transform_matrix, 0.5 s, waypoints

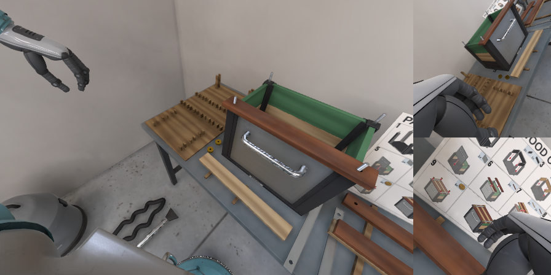R 434 -519 72, 0 1 -100, 90 -44 -1, 63, tips 15 8 125, 24 86 125, 7 86 125. L 401 497 341, 0 0 -100, -64 77 0, 22, tips 15 -28 124, 24 -65 125, 6 -65 125. Base. Head 20 49. Camera 171 27 559, 62 23 -75, 35 -94 0
right matrix: 0.435 0.900 -0.001 0.434 0.900 -0.435 0.011 -0.519 0.010 -0.006 -1.000 0.072; gripper: 0.063; thumb: 0.015 0.008 0.125; index: 0.024 0.086 0.125; middle: 0.007 0.086 0.125
left matrix: -0.767 -0.642 0.003 0.401 -0.642 0.767 0.000 0.497 -0.003 -0.002 -1.000 0.341; gripper: 0.022; thumb: 0.015 -0.028 0.124; index: 0.024 -0.065 0.125; middle: 0.006 -0.065 0.125
base: 0.000 0.000 0.000
head: 0.353 0.850

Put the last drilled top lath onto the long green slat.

right matrix: 0.470 0.883 0.000 0.434 0.883 -0.470 -0.001 -0.536 -0.001 0.001 -1.000 0.044; index: 0.023 0.086 0.125
left gripper: 0.023; thumb: 0.016 -0.027 0.124
head: 0.335 0.854
